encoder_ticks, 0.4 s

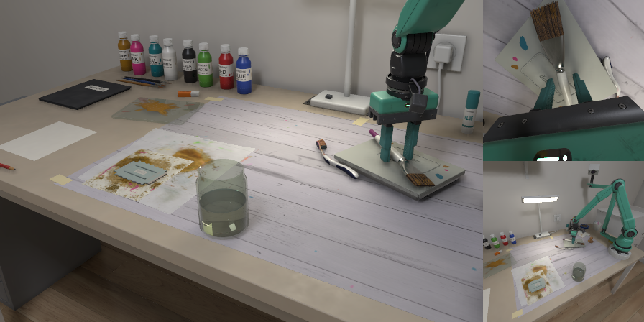R joints 45 27 115 37 2, 292 -291 37, 0 0 -100, 73 69 0, 36. Camera 80 557 448, 50 -74 -45, -84 -54 -3
2558,2357,3360,2472,2070,36

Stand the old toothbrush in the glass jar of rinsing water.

2553,2339,3348,2503,2078,36
